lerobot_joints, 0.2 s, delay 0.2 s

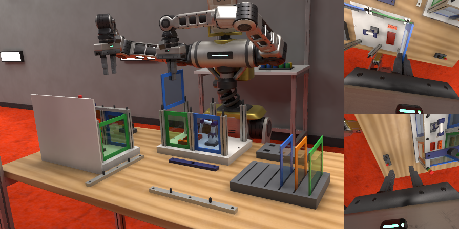R joints 117 74 -88 98 -78 116 -58, 380 -400 315, 0 0 -100, 100 -9 0, 39. L joints 121 -5 -95 81 -58 88 80, 352 -108 288, 0 0 -100, -7 -100 0, 2. Torso joints 415. Base. Camera 1548 579 477, -84 -49 -24, -49 87 -7
{"right_j1.pos": 116.8, "right_j2.pos": 73.7, "right_j3.pos": -88.4, "right_j4.pos": 98.3, "right_j5.pos": -77.8, "right_j6.pos": 115.6, "right_j7.pos": -57.6, "right_grip.pos": 35, "left_j1.pos": 120.8, "left_j2.pos": -4.8, "left_j3.pos": -95.3, "left_j4.pos": 81.1, "left_j5.pos": -58.3, "left_j6.pos": 87.5, "left_j7.pos": 79.5, "left_grip.pos": 2, "t1.pos": 414.9, "forward.pos": 0.0, "left.pos": 0.0, "turn_left.pos": 0.0}

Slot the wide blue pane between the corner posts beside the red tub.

{"right_j1.pos": 116.8, "right_j2.pos": 73.7, "right_j3.pos": -88.4, "right_j4.pos": 98.2, "right_j5.pos": -77.8, "right_j6.pos": 115.6, "right_j7.pos": -57.6, "right_grip.pos": 35, "left_j1.pos": 120.2, "left_j2.pos": -4.7, "left_j3.pos": -95.8, "left_j4.pos": 81.9, "left_j5.pos": -58.9, "left_j6.pos": 86.6, "left_j7.pos": 79.8, "left_grip.pos": 0, "t1.pos": 414.8, "forward.pos": 0.1, "left.pos": 0.1, "turn_left.pos": 0.0}
